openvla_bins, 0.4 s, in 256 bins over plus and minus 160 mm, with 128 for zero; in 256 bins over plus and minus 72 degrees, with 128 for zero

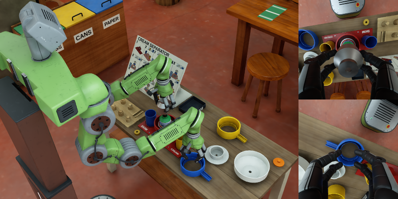R 202 261 1639, 7 73 68, -90 -24 35, 30, tips 19 -23 146, 18 23 147, -18 23 147, -18 -23 146. L 75 28 1755, 7 73 68, -53 -55 65, 56, tips 19 36 146, 18 -35 146, -18 -35 146, -18 35 146. Base. Camera 2174, -7 -73 -68

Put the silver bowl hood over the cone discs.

128 128 128 128 128 128 60 128 128 128 128 128 128 128 128 128 128 128 128 130 141 140 128 128 128 82 128 128 128 128 128 128 128 128 128 128 128 128 128 128 128
